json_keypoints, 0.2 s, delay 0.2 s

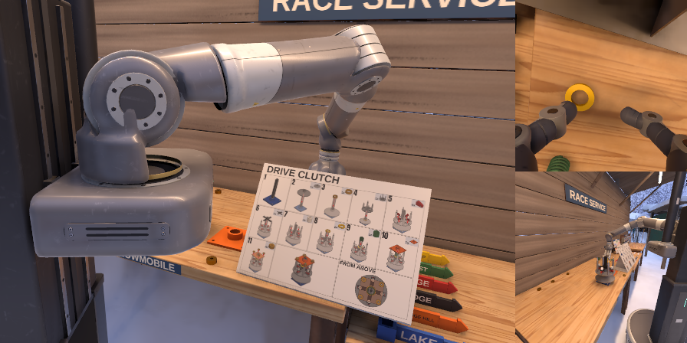R 502 474 89, -4 -3 -100, -95 32 3, 53, tips 0 -42 175, 30 121 160, 0 34 171, -30 120 160. Base. Camera 172 -490 496, 12 96 -27, 99 -11 5
{"arm": {"points": [506.5, 477.0, 209.0, 536.4, 461.9, 88.1, 467.1, 485.1, 90.2], "thumb": [0.0, -42.4, 174.5], "index": [30.3, 120.8, 160.3], "middle": [0.0, 34.0, 171.4], "ring": [-30.3, 119.8, 160.5]}, "base": [0.0, 0.0, 0.000]}

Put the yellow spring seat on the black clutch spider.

{"arm": {"points": [540.0, 472.6, 152.6, 576.7, 456.4, 31.9, 499.2, 489.2, 33.3], "thumb": [0.0, -44.9, 171.0], "index": [30.3, 125.0, 156.4], "middle": [0.0, 42.7, 172.5], "ring": [-30.3, 124.5, 157.0]}}
